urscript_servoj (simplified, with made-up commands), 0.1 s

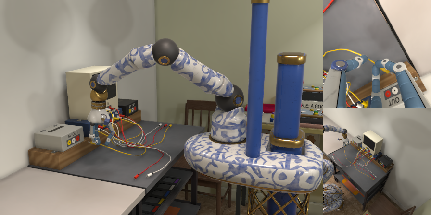R joints -51 50 -49 88 44 58 -32, 567 187 117, 7 3 -100, 92 39 7, 16, tips 0 -34 147, 7 0 142, -7 0 145. Torso joints 542. Base. Camera -211 1329 608, 38 -89 -25, -92 -39 -2
servoj([-0.8970, 0.8796, -0.8563, 1.5320, 0.7686, 1.0077, -0.5641])
rq_move(226)
set_thumb([0.000, -0.034, 0.147])
set_index([0.007, 0.000, 0.142])
set_middle([-0.007, 0.000, 0.145])
set_torso([0.542])
set_base([0.000, 0.000, 0.0000])

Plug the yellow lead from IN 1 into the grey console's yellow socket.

servoj([-0.8554, 0.9517, -0.8791, 1.4005, 0.7889, 1.0760, -0.3894])
rq_move(230)
set_index([-0.007, -0.002, 0.134])
set_middle([0.003, 0.000, 0.140])
set_base([0.000, 0.000, 0.0002])
